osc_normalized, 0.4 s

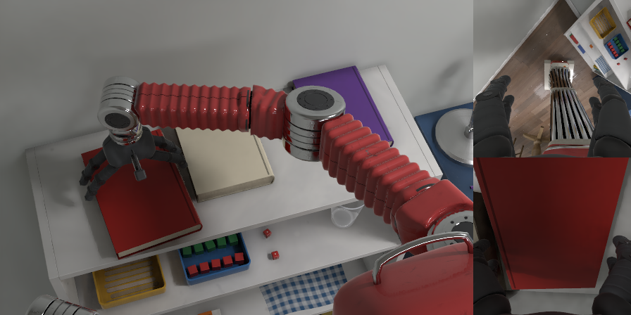R 627 -301 27, 0 1 -100, 64 77 0, 126, tips 18 -96 130, 18 96 133, -18 96 133, -18 -96 133. L 410 119 230, 0 0 -100, 0 -100 0, 126, tips 18 74 147, 18 -74 147, -18 -74 147, -18 74 147. Camera 108 287 1292, 24 -48 -84, -88 -47 1

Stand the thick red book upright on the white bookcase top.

[0.004, -0.002, -0.065, 0.000, 0.000, 0.000, -1.00, 0.000, 0.000, 0.000, 0.000, 0.000, 0.000, 0.000, 0.000, 0.000, 0.000, 0.000, 0.000, 0.000, 0.000, 0.000, 0.000, 0.000, 0.000, -1.00, 0.000, 0.000, 0.000, 0.000, 0.000, 0.000, 0.000, 0.000, 0.000, 0.000, 0.000, 0.000]
